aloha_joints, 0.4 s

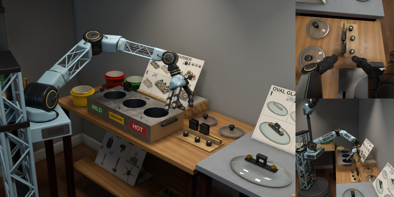R joints -41 69 -81 91 50 55 123, 817 -175 162, 11 -51 -85, -96 -29 5, 42, tips 0 -33 175, 30 125 157, 0 32 178, -30 125 157. Torso joints 462. Base. Camera -287 -1910 1066, 41 82 -39, 90 -44 0
[-0.710, 1.207, -1.411, 1.586, 0.870, 0.957, 2.146, 0.27, 0.000, -0.033, 0.175, 0.030, 0.125, 0.157, 0.000, 0.032, 0.178, -0.030, 0.125, 0.157, 0.462, 0.000, 0.000, 0.000]

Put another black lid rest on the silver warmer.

[-0.532, 1.226, -1.357, 1.472, 0.897, 0.922, 2.087, 0.28, 0.000, -0.033, 0.176, 0.030, 0.125, 0.157, 0.000, 0.032, 0.178, -0.030, 0.124, 0.157, 0.463, 0.000, 0.000, 0.000]
